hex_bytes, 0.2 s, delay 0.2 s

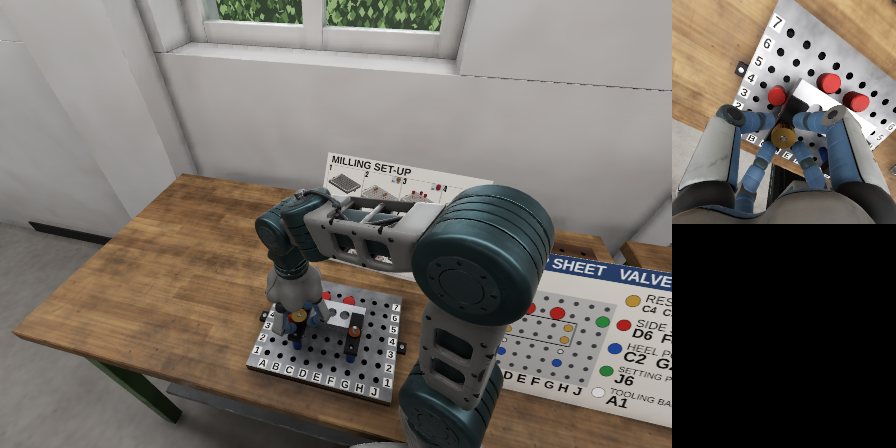R -78 586 345, 0 100 0, 89 0 -47, 40, tips 0 -30 156, 29 0 157, 0 30 157, -29 0 157. Base. Head 14 43. Camera 1552, 0 68 73, 100 0 0

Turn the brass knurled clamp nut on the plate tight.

8008008008027FF594B648008008008008008008007FB80D800800800800800800800800
